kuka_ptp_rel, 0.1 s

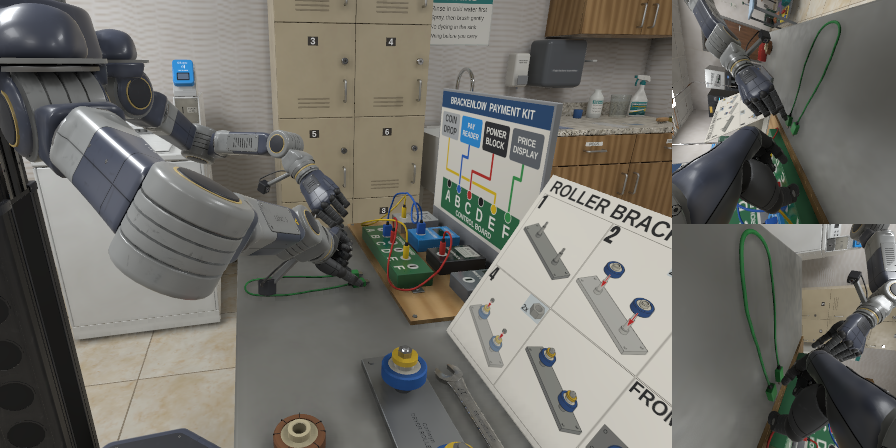R joints 56 74 -119 104 32 -12 -24, 498 -90 33, 73 6 -68, -8 100 0, 25, tips 15 19 124, 15 75 126, 6 43 74, -10 41 66, -21 40 59. L joints 52 59 -91 98 74 -44 -72, 523 70 70, 62 -9 -78, 14 99 0, 19, tips 15 -23 125, 15 -70 125, 7 -44 74, -10 -41 66, -22 -39 60. Torso joints 566. Base. Camera 264 -822 426, 25 90 -35, 96 -27 0

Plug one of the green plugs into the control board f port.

R: PTP_REL {A1 -1.84, A2 2.17, A3 -0.50, A4 -0.98, A5 1.96, A6 1.76, A7 0.71}
